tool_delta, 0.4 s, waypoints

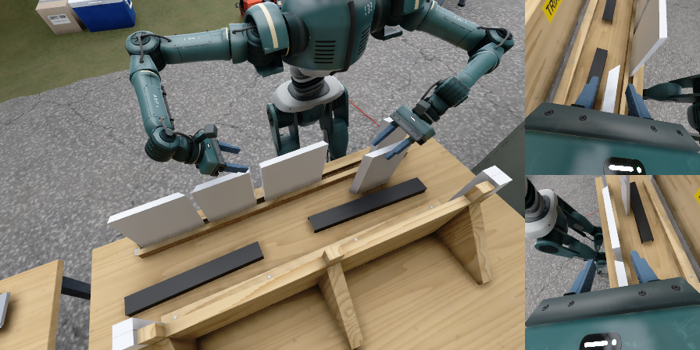R -108 519 421, 71 65 27, 35 1 -94, 62. L 310 570 474, -68 67 -28, -36 2 93, 50. Base. Camera 803, -7 82 57, 100 8 0

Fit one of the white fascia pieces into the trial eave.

R500500500 L482501517500500500500 B500500500
